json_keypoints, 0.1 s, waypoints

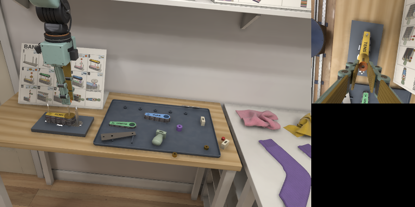R 697 -18 151, 1 -1 -100, 100 -1 1, 24. Base. Camera -104 -395 644, 86 1 -52, 6 -100 8
{"arm": {"points": [696.6, -16.8, 271.2, 675.3, -18.3, 151.1, 719.5, -18.6, 151.4]}, "base": [0.0, 0.0, 0.000]}

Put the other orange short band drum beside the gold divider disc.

{"arm": {"points": [697.1, -14.3, 266.1, 679.6, -15.7, 146.0, 715.4, -16.0, 146.1]}, "base": [0.0, -0.2, 0.000]}
